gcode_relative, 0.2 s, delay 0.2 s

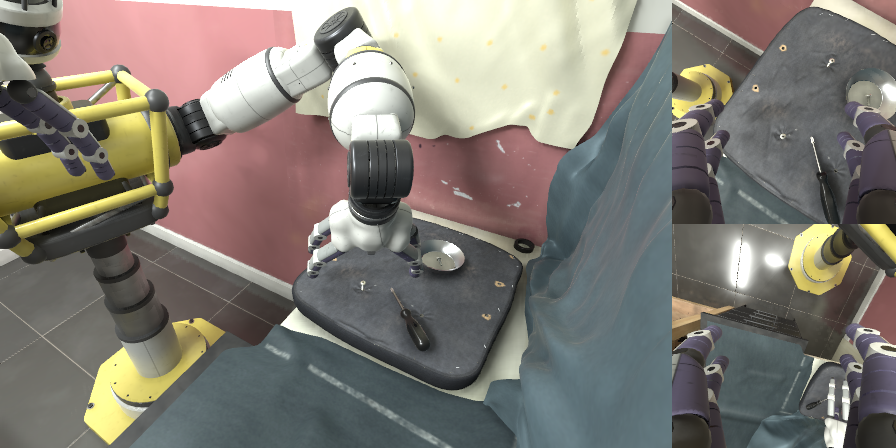R 479 -83 398, 0 0 -100, -58 81 0, 202, tips 29 -117 235, 29 116 235, -29 116 235, -29 -116 235. L 669 421 133, -35 30 -89, 64 76 0, 202, tips 29 115 235, 29 -114 235, -29 -114 235, -29 113 235. Camera 1106 -32 672, -62 53 -58, 65 76 0

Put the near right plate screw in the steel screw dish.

T2 G91 G1 X0.0 Y0.0 Z0.0 A0.0 B0.0 C0.0 S144.5
T2 M100 (thumb) 0.0 -17.9 3.1
T2 M100 (index) 0.0 10.1 2.4
T2 M100 (middle) 0.0 10.1 2.4
T2 M100 (ring) 0.0 -9.5 2.3
